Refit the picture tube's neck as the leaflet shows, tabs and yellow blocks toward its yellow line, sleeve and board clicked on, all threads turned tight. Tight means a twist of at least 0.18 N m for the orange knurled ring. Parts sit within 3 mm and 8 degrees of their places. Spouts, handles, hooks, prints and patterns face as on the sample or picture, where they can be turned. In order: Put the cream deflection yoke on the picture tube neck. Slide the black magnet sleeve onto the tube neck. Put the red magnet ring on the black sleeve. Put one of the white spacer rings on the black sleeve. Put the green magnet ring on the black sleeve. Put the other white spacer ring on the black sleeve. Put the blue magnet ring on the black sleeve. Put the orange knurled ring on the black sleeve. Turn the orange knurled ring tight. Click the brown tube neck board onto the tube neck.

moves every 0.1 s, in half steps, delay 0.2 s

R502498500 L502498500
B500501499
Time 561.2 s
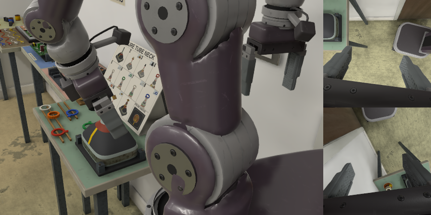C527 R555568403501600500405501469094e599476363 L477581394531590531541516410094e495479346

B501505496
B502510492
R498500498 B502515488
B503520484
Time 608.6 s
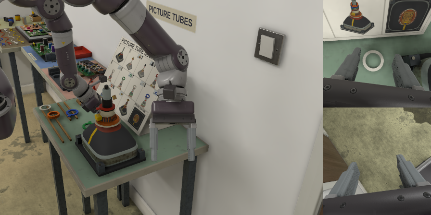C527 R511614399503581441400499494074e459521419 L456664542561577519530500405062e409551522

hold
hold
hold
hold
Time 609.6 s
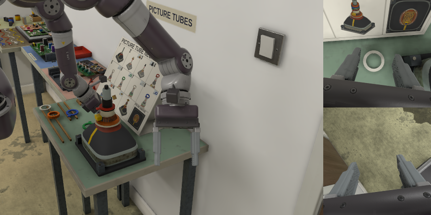C527 R512614398503581441400500494074e460521418 L456664542561577519530500405062e409552522

L500510502
L503520505
L506524507
L507522505
L504516501
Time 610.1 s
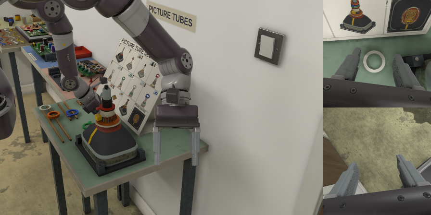C527 R512614398503581441400500494074e460521418 L456667543561577519530500405062e409556523

L500510500
hold
hold
hold
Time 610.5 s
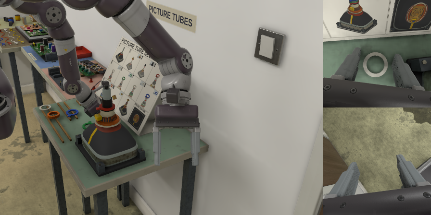C527 R512614398503581441400500494074e460521418 L457670543561577519530500405062e410558523

R498498500 L498500498500500500460
L498500498500500500460
L498500498500500500460
L498500500500500500490
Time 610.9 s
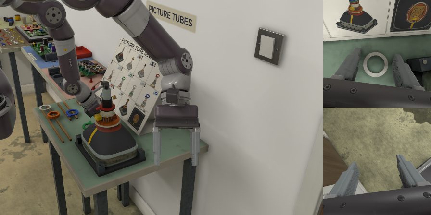C527 R512614398503581441400500494074e460521418 L457670543561577520530500405047e410558523

L498500500500500500490
L498500500500500500490
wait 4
L498480498500502500500
L493458495500506500500
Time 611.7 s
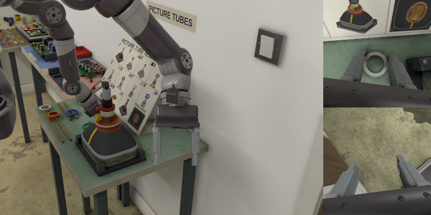C527 R512614398503581441400500494074e460521418 L457670543561577520530500405046e410558523

L483434487500512500500
L471416478500516498500
L468408466498518498500
L472406457498518500500
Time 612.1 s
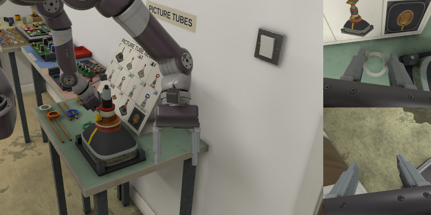C527 R512614398503581441400500494074e460521418 L454657541563576515523501403046e407545523

L491408447500520500500
L508410441500520500500
L516412439498518500500
Re491514498 L517412437498518500500e497456474
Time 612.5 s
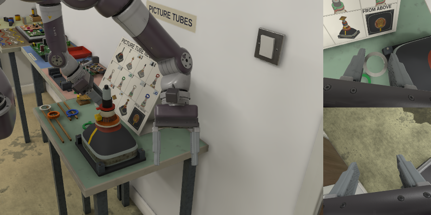C527 R512614398503581441400500494074e460521418 L451637530564577507510501400046e403525517

L519412437498520498500e490424455
L519410437500518500500
L519410435500518500500
L518416433498518500500
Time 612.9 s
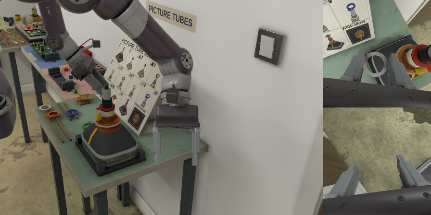C527 R512614398503581441400500494074e459523418 L455618517564577498497501400046e399508507

L523430426498520500500
L526448419498520500500
L522470430500516498500
L515488446500512498500
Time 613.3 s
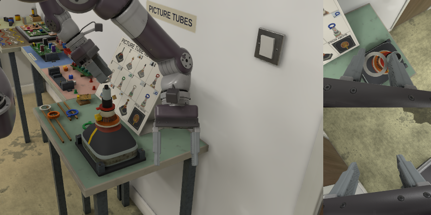C527 R512614398503581441400500494074e459523418 L460603501563577490483500401046e395497496

L506498470
hold
hold
L498498500
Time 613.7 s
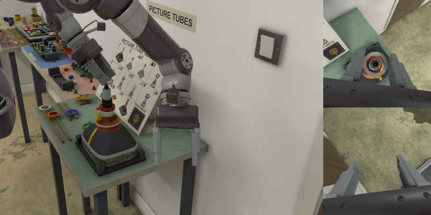C527 R512614398503581441400500494074e459523418 L463602493563577486478500402046e396496493

L498500500
L500512498501500504500
L500526498502500510500
L502538498503500514500
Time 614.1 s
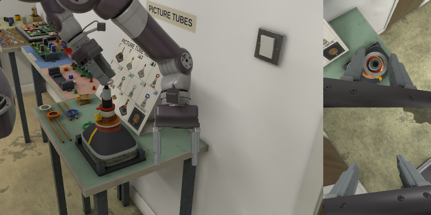C527 R512614398503581441400500494074e459523418 L463604493562577486478500402046e397497493

L502544500503500516500
L500540500503500514500
L500532498504500509500
L498520500
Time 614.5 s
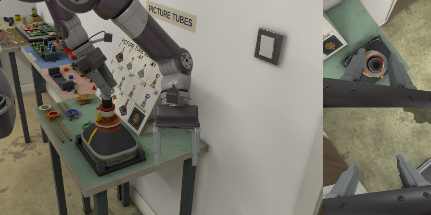C527 R512614398503581441400500494074e459523418 L464613493553584488478500402046e403502493

L496512501
L492508502
L490506502
L492506500496500493500
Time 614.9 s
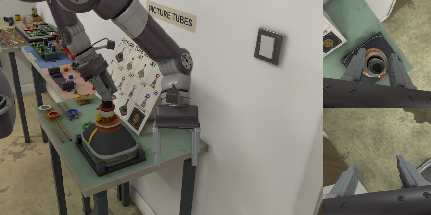C527 R512614398503581441400500494074e459523418 L463617493551585489478501402046e405505493

L496508499495500485500
L496506501497500488500
hold
hold
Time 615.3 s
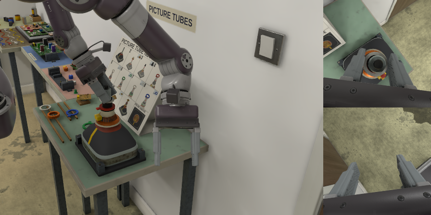C527 R512614398503581441400500494074e459523418 L463618493558581487478500402046e404508494

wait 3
L496498501
hold
hold
L496508501499500496500
L496518501498500492500
L498522500498500492500
L498520500498500492524
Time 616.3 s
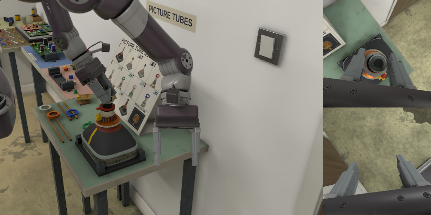C527 R512614398503581441400500494074e459523418 L463620493559579487478500402046e405510495

L498512500
hold
hold
hold
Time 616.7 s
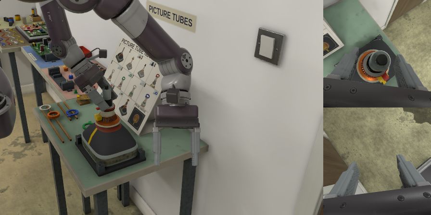C527 R512614398503581441400500494074e459523418 L463624493563577486478500402070e406514495

hold
L484486501500504500504
L466476505500508500500
L446478514500514502500
L431490523500518502500
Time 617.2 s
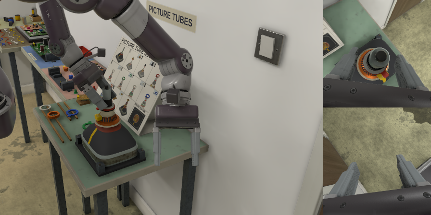C527 R512614398503581441400499494074e459523418 L460621494562577484475500403074e404511496

L438518536500520502500
L455546548500520502500
L468564560500522502500
L471572566500522502500
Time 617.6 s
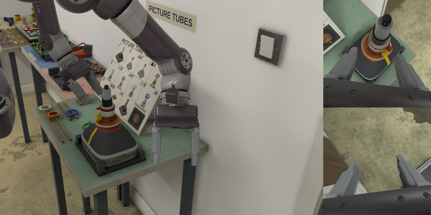C527 R512614398503581441400500494074e459523418 L447625501558578476461501408074e400513508

L472576567500522502500
L472576567503522503500
L471576566503522503500
L473574565502520502500
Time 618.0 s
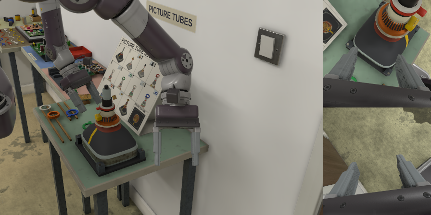C527 R512614398503581441400500494074e459523418 L442642516552579467446500416074e401528526

L473574567502520502500
L475570565502520502500
L480556549502516502500
L487540534502512502500
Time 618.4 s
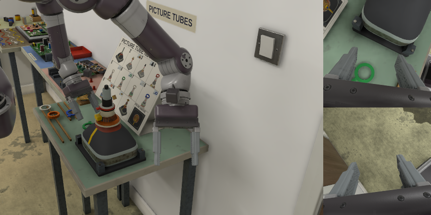C527 R512614398503581441400500494074e459523418 L436658531544580459433500426074e398546539

L494518518
hold
hold
hold
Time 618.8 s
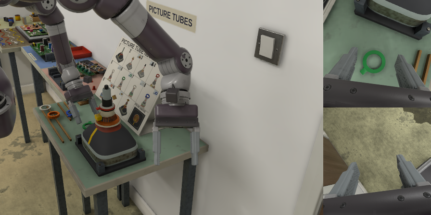C527 R512614398503581441400500494074e459523418 L434664536542580457429500430074e397552542

hold
hold
L502498498
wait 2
L500498498
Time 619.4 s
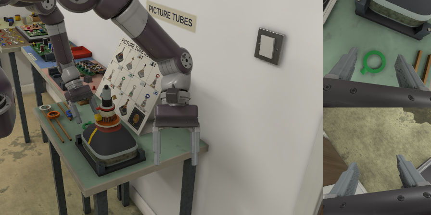C527 R512614398503581441400500494074e459523418 L434664535542581458429500430074e397552542

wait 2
L500510500
L500520498
L501524496502498500500
L503524495
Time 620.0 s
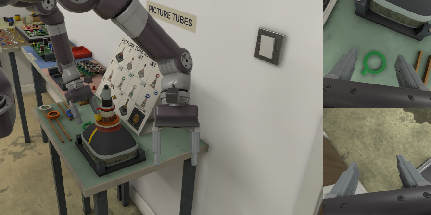C527 R512614398503581441400500494074e459523418 L435665535542581458429500430074e397554542

L503518495
L500510498500500500500
hold
hold
